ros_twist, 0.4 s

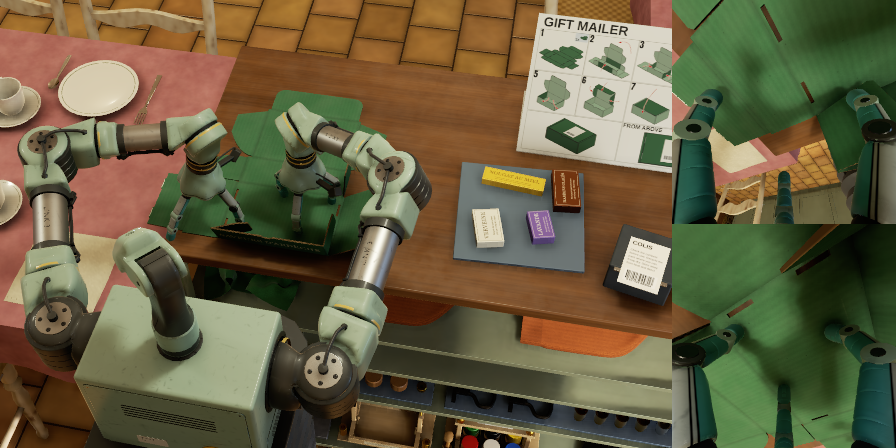R 556 -49 17, 0 1 -100, -50 86 1, 101, tips 0 -58 147, 51 29 146, -50 29 146. L 475 147 45, -5 12 -99, -3 -99 -12, 142, tips 0 82 146, 71 -41 147, -71 -41 147. Base. Camera -640 -411 1555, 60 15 -79, 21 -98 -3

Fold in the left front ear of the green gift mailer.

right_twist: {linear: {x: 0.000, y: -0.001, z: 0.000}, angular: {x: 0.00, y: 0.00, z: 0.00}}
right_gripper: {position: 0.097}
right_thumb: {thumb_x: 0.000, thumb_y: 0.000, thumb_z: 0.000}
right_index: {index_x: 0.000, index_y: 0.000, index_z: 0.000}
right_middle: {middle_x: 0.000, middle_y: -0.002, middle_z: 0.003}
left_twist: {linear: {x: 0.005, y: -0.020, z: -0.018}, angular: {x: 0.01, y: 0.09, z: -0.43}}
left_gripper: {position: 0.142}
left_thumb: {thumb_x: 0.000, thumb_y: -0.002, thumb_z: 0.004}
left_index: {index_x: 0.000, index_y: 0.000, index_z: 0.000}
left_middle: {middle_x: 0.000, middle_y: 0.000, middle_z: 0.000}
cmd_vel: {linear: {x: 0.000, y: 0.000}, angular: {z: 0.000}}
